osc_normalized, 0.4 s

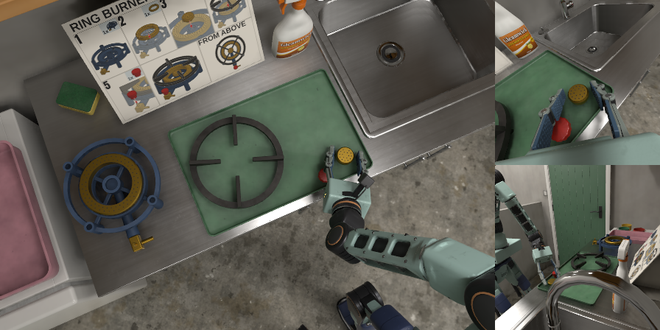R 547 -213 941, 58 -57 -58, -70 -71 0, 60. Base. Camera 467 139 1983, 18 -12 -98, -55 -84 0

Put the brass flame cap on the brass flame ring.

[0.000, 0.000, 0.000, 0.000, 0.000, 0.000, 0.56, 0.000, 0.000, 0.000]
